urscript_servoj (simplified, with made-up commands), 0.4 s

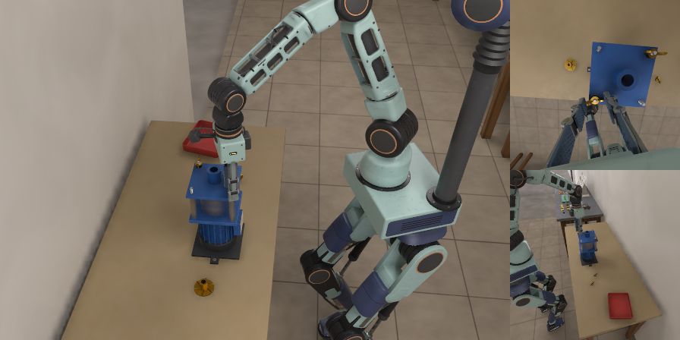R joints 50 23 60 109 -23 61 21, 459 -5 272, 0 -1 -100, -1 -100 1, 40. Torso joints 357. Base. Camera 649 969 1212, -19 -72 -66, -97 25 0
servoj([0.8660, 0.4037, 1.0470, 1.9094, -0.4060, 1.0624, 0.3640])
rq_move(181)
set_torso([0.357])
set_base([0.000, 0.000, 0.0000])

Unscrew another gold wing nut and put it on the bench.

servoj([0.9757, 0.5307, 1.2478, 1.9020, -0.5648, 1.1366, -0.3863])
rq_move(202)
set_base([0.000, 0.000, 0.0001])
